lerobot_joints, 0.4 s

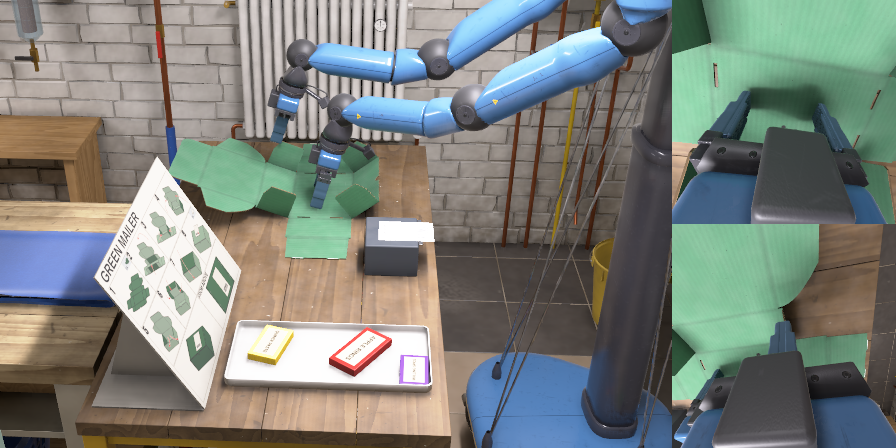R joints 3 46 52 0 -80 0, 751 -245 99, 30 -1 -95, -4 -100 0, 0. L joints -31 46 37 -7 -70 28, 648 -101 18, 26 -2 -96, -8 -100 0, 90. Torso joints 745. Base. Camera 640 1734 1008, -2 -86 -51, -100 2 0
{"right_j1.pos": 2.6, "right_j2.pos": 46.2, "right_j3.pos": 51.6, "right_j4.pos": 0.1, "right_j5.pos": -80.4, "right_j6.pos": -0.3, "right_grip.pos": 0, "left_j1.pos": -31.4, "left_j2.pos": 46.5, "left_j3.pos": 36.9, "left_j4.pos": -7.2, "left_j5.pos": -69.9, "left_j6.pos": 28.3, "left_grip.pos": 96, "t1.pos": 744.6, "forward.pos": 0.0, "left.pos": 0.0, "turn_left.pos": 0.0}

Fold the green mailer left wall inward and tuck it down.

{"right_j1.pos": 2.7, "right_j2.pos": 36.9, "right_j3.pos": 68.5, "right_j4.pos": 0.3, "right_j5.pos": -89.5, "right_j6.pos": -0.3, "right_grip.pos": 0, "left_j1.pos": -31.4, "left_j2.pos": 47.7, "left_j3.pos": 32.8, "left_j4.pos": -7.3, "left_j5.pos": -67.4, "left_j6.pos": 28.8, "left_grip.pos": 96, "t1.pos": 743.5, "forward.pos": 0.1, "left.pos": 0.0, "turn_left.pos": 0.0}
